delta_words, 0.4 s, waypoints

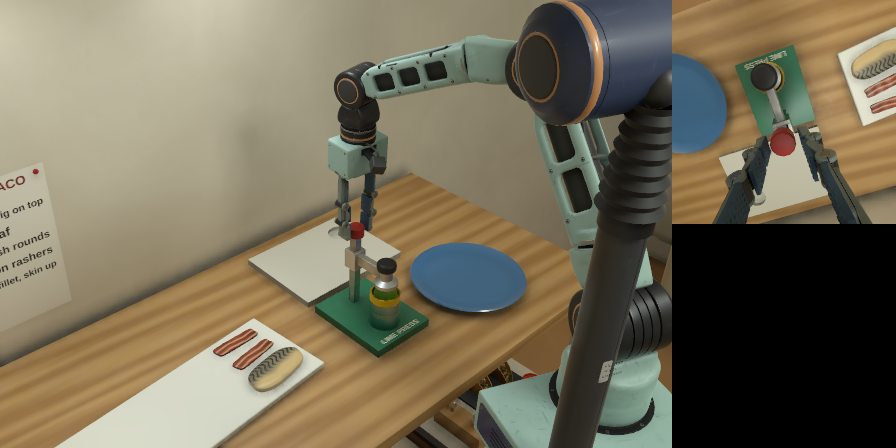R 46 822 1272, 0 100 0, -78 0 -63, 40. Base. Camera 1025, 1 54 84, 100 -1 0

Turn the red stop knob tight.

R right 0 ccw 3 close 19
